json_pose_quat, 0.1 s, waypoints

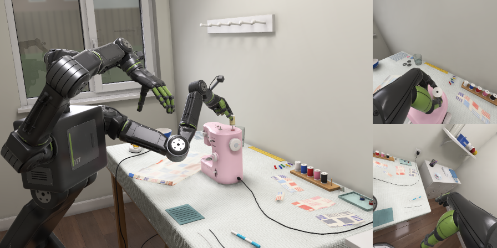R 356 66 464, 0 0 -100, 100 0 0, 96, tips 15 -12 123, 21 106 124, 4 106 125, -13 107 122, -28 104 102. L 460 618 313, 57 9 -82, 14 -99 -2, 12, tips 16 -28 124, 16 -64 126, 6 -46 62, -10 -43 56, -22 -42 51. Camera 939 -1101 718, -37 90 -23, 93 36 -6
{"right": {"position": [0.356, 0.066, 0.464], "rotation": [0.000, -0.707, -0.707, 0.001], "gripper": 0.096, "thumb": [0.015, -0.012, 0.123], "index": [0.021, 0.106, 0.124], "middle": [0.004, 0.106, 0.125], "ring": [-0.013, 0.107, 0.122], "little": [-0.028, 0.104, 0.102]}, "left": {"position": [0.460, 0.618, 0.313], "rotation": [0.028, -0.951, -0.063, -0.302], "gripper": 0.012, "thumb": [0.016, -0.028, 0.124], "index": [0.016, -0.064, 0.126], "middle": [0.006, -0.046, 0.062], "ring": [-0.010, -0.043, 0.056], "little": [-0.022, -0.042, 0.051]}}

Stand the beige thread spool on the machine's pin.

{"right": {"position": [0.355, 0.065, 0.464]}, "left": {"position": [0.459, 0.619, 0.305], "rotation": [0.023, -0.951, -0.061, -0.301], "gripper": 0.000, "thumb": [0.016, -0.040, 0.121], "index": [0.018, -0.052, 0.122], "middle": [0.006, -0.045, 0.063]}}
